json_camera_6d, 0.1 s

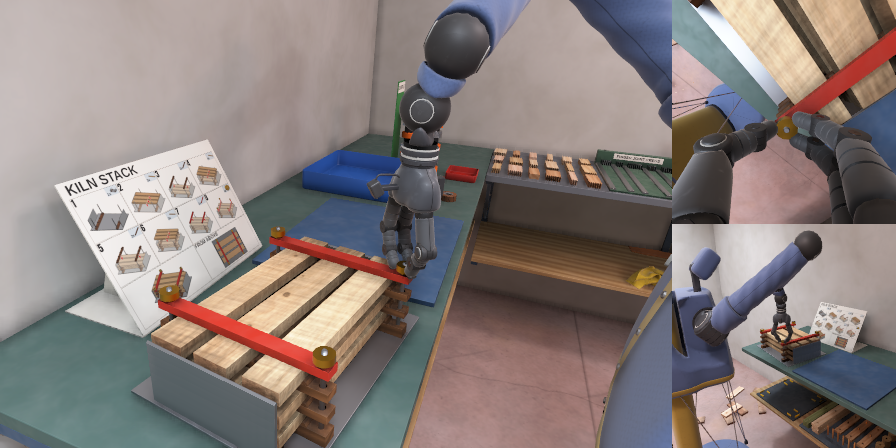R 123 67 787, -5 92 38, -31 -38 87, 16, tips 0 -20 175, 15 20 177, -15 18 177. Base. Camera 1372, 5 -92 -39
{"arm": {"position": [0.123, 0.067, 0.787], "rotation": [-0.948, 0.081, -0.306, -0.314, -0.379, 0.871], "gripper": 0.016, "thumb": [0.000, -0.020, 0.175], "index": [0.015, 0.020, 0.177], "middle": [-0.015, 0.018, 0.177]}, "base": [0.000, 0.000, 0.000]}

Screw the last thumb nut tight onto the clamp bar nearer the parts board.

{"arm": {"position": [0.122, 0.067, 0.787], "rotation": [-0.994, -0.081, 0.074, 0.099, -0.377, 0.921], "gripper": 0.001, "thumb": [0.000, -0.002, 0.167], "index": [0.015, 0.004, 0.171], "middle": [-0.015, 0.005, 0.172]}, "base": [0.000, 0.000, 0.000]}
